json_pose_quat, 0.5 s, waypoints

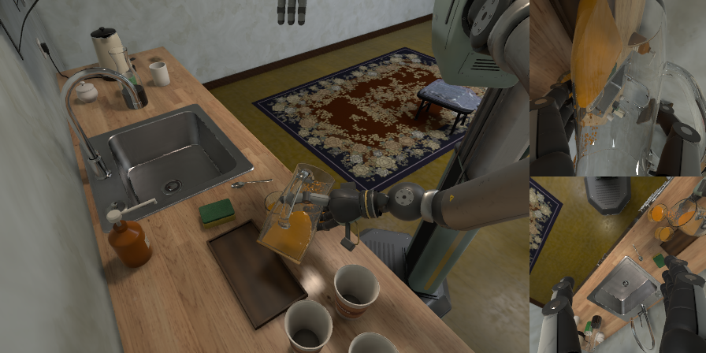R 480 80 495, 0 0 -100, 0 100 0, 126, tips 0 -75 145, 23 74 147, 0 74 147, -23 74 147. L 411 416 157, 92 -6 -39, 39 34 86, 102, tips 0 58 146, 23 -64 147, 0 -61 146, -23 -58 147. Camera 350 888 716, 20 -70 -69, -97 -24 -5
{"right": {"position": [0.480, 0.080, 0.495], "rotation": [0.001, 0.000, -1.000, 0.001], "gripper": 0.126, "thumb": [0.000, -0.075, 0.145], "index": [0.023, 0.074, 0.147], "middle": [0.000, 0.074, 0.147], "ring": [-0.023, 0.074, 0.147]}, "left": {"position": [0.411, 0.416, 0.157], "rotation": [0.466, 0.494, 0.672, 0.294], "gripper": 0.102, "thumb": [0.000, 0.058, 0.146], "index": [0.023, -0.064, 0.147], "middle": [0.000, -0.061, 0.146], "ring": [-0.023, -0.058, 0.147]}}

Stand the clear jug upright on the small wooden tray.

{"right": {"position": [0.480, 0.079, 0.495], "rotation": [0.000, 0.000, -1.000, 0.000]}, "left": {"position": [0.445, 0.448, 0.172], "rotation": [0.505, 0.286, 0.801, 0.147], "gripper": 0.087, "thumb": [0.000, 0.024, 0.144], "index": [0.023, -0.043, 0.149], "middle": [0.000, -0.038, 0.148], "ring": [-0.023, -0.036, 0.147]}}
